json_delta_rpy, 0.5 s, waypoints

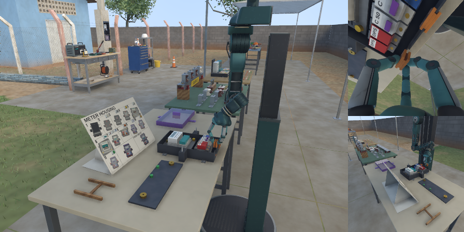R 120 258 97, 9 21 -97, -100 -1 -9, 13, tips 0 -24 153, 9 5 149, -9 5 148. Base. Camera -57 1389 646, 33 -88 -34, -94 -35 0

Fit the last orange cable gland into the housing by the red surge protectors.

{"arm": {"position": {"x": 0.0, "y": 0.0, "z": -4.1}, "rotation": {"roll": 0.0, "pitch": 0.0, "yaw": -0.5}, "grip": 0.00, "thumb": {"thumb_x": 0.0, "thumb_y": 17.9, "thumb_z": -7.7}, "index": {"index_x": -10.3, "index_y": -6.1, "index_z": -6.5}, "middle": {"middle_x": 10.2, "middle_y": -6.1, "middle_z": -6.4}}, "base": {"forward": 0.1, "left": 0.0, "turn_left": 0.0}}
